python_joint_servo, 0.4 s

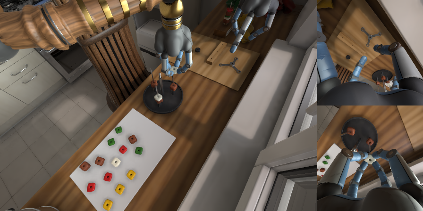R joints 29 64 -96 103 63 -91 59, 593 -1 206, 0 0 -100, 96 29 0, 27, tips 0 -23 178, 23 0 178, 0 23 177, -23 0 178. L joints 57 83 -111 95 80 -69 -127, 675 367 198, 0 0 -100, 98 20 0, 36, tips 0 28 179, 146 0 157, 0 -28 179, -146 0 157. Torso joints 528. Camera 904 -294 637, -44 26 -86, 66 74 -11
right.servo_j([0.497, 1.109, -1.669, 1.805, 1.094, -1.583, 1.029])
right.gripper.move(0.027)
right.move_thumb(0.000, -0.023, 0.178)
right.move_index(0.023, 0.000, 0.178)
right.move_middle(0.000, 0.023, 0.177)
right.move_ring(-0.023, 0.000, 0.178)
left.servo_j([0.994, 1.447, -1.945, 1.665, 1.396, -1.207, -2.214])
left.gripper.move(0.036)
left.move_thumb(0.000, 0.028, 0.179)
left.move_index(0.146, 0.000, 0.157)
left.move_middle(0.000, -0.028, 0.179)
left.move_ring(-0.146, 0.000, 0.157)
torso.move(0.528)

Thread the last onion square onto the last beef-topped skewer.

right.servo_j([0.497, 1.101, -1.676, 1.816, 1.084, -1.584, 1.042])
right.gripper.move(0.012)
right.move_thumb(0.000, -0.017, 0.175)
right.move_index(0.015, 0.000, 0.174)
right.move_middle(0.000, 0.014, 0.173)
right.move_ring(-0.014, -0.001, 0.173)
